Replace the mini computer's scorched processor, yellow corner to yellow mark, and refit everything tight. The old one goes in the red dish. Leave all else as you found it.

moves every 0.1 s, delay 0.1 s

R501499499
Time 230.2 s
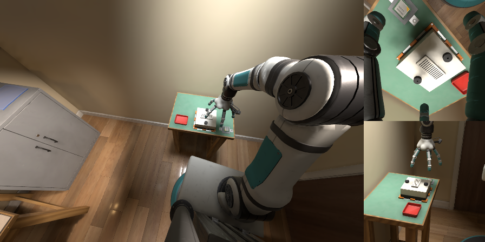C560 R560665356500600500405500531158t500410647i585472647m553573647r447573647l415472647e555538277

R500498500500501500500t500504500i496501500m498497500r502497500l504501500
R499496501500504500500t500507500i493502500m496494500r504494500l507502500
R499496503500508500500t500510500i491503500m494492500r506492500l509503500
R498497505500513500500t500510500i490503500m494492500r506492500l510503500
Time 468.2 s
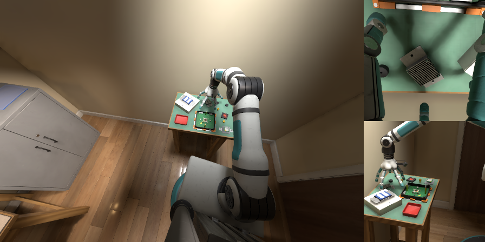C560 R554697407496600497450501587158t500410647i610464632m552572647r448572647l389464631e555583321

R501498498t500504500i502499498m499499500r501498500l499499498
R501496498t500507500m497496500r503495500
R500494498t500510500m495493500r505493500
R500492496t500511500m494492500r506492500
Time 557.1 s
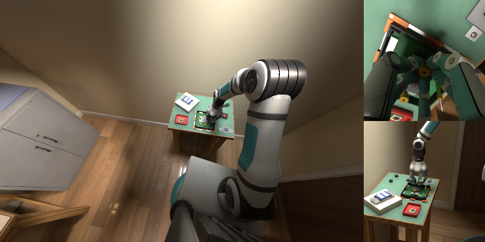C560 R555698365499600500452499412024t500480646i519493647m512516647r488516647l481493647e555555302

R500500499500488500500t500504501i495502500m497496500r503496500l505502500
Rt500505500m497496500r503496500l505502500
R501499499500500500500t500506500i495502500m496496500r504495500l506502500
R501499499500505500500t500506500i495502500m499499500r502497500l506502500
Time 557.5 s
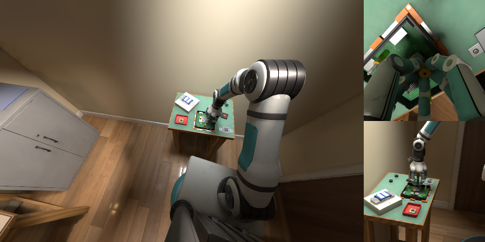C560 R555698365500600500474500403017t500484647i516495647m510513647r490513647l485495647e555555302

R501499499500516500500t500502499i497501498m497497498r502497498l503501498
R501500499500530500500t500504496i493503495m494492494r505493494l508502494
R501500498500543500500t500507494i489504492m491488491r508489491l512503491
R501499499500550500500t500508495i488504493r508488492l513504492
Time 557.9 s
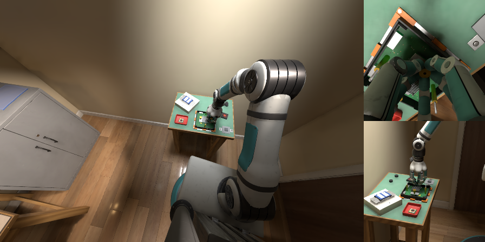C560 R555698365500600500453500412015t500486647i514495647m509513647r491513647l486496647e555555302

R501498499500553500500i489504494m492490493r508490493
R500498499500554500500
R500498499500554500500l513503493
R501498499500553500500i489505493r507490493
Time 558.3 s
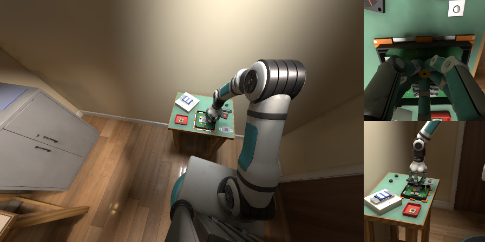C560 R555698365499600500409499460013t500486646i513495646m509512647r491512646l486496646e555555302

R501498499500553500500
R501498499500554500500
R500498499500554500500
R500498499500554500500
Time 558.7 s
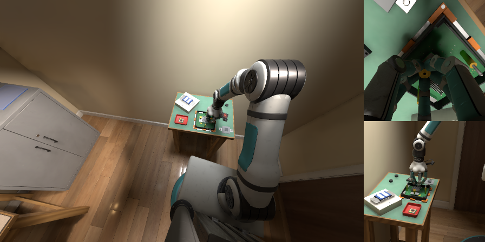C560 R555698365500600500411500545013t500486646i513495646m509512647r492512646l487496646e555555302

R501498499500554500500
R501498499500553500500
R501498500500553500500
R501498500500554500500
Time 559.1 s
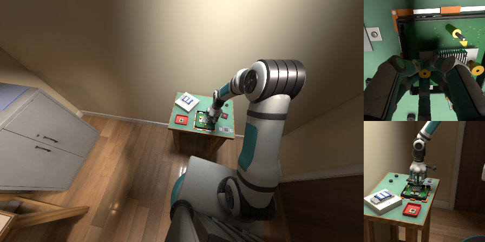C560 R555698365500600500469500595013t500486646i513495646m509512647r492512646l487496646e555555302

R501498499500554501500i489506493r506490494l512503493
R501498499500554501500
R501498500500554500500
R501498500500553500500
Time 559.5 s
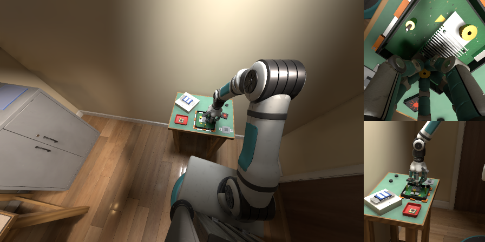C560 R555699365499600500546501589013t500486646i514495646m509512646r491511646l487496646e555555302

R501498499500553500500
R501498499500554500500
R501498499500554500500
R501498499500553500500
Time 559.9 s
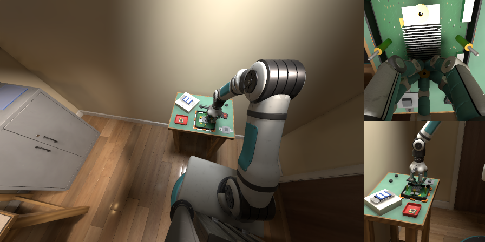C560 R555699365499600500595501530013t500486646i513495646m509511646r491511646l486495646e555555302

R501498499500553500500
R501498499500554500500
R501498499500554500500
R501498499500554500500
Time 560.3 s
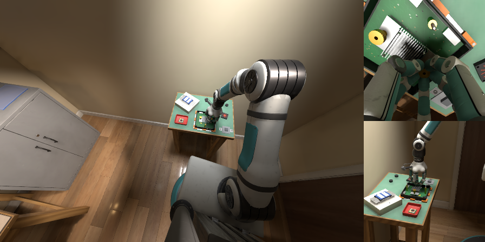C560 R555698365499600500589501454013t500486646i513495646m509512646r491511646l486495646e555555302

R501498499500551500500t500506497i493504496m494494496r505493496l509502495
R501498499500542500500t500502499i498501499m498498499r502498499l503501499
R501498499500531500500t500499500i501500500m501500500r500501500l499500500
R501497499500516500500m501500500
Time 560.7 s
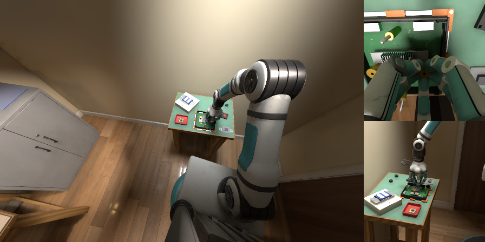C560 R555699365499600500536501407014t500486646i514495646m509512647r490512647l486495647e555555302

R501496499500505500500t500499499m501501499r500500499
Ri501500499r499500499l500499499
R500498499t500497500i503499500m502503500r498502499l498499499
Rt500496500i504499500m502503500r498503499l497499499
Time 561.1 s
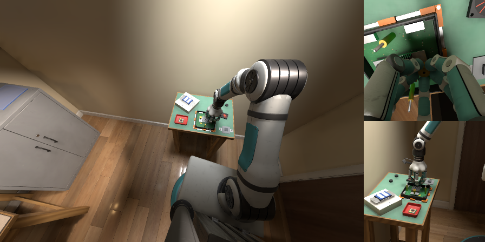C560 R555698365499600500522500402017t500484646i515495646m510513646r490513647l484495647e555555302

Rr498502500
R501499499500497500500t500498500r499502500
R500499498500487500500
R500499498500475500500
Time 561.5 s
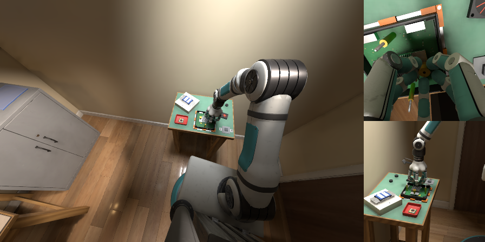C560 R555698365499600500524500403024t500480646i518494646m512516646r488516646l481494646e555555302

R500499499500462500500
R501499499501452500500
R501499499501447500500
R501499498500446500500
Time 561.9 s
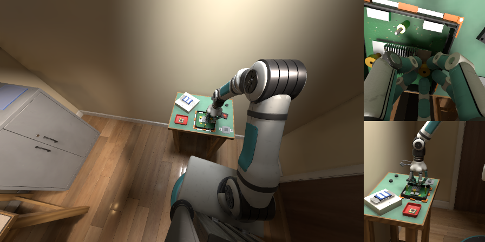C560 R555698365500600500569500428025t500480646i518494646m512516646r488516646l481494646e555555302

R500499498500447500500
R500499499500447500500
R501499499501446500500
R501499499500446500500
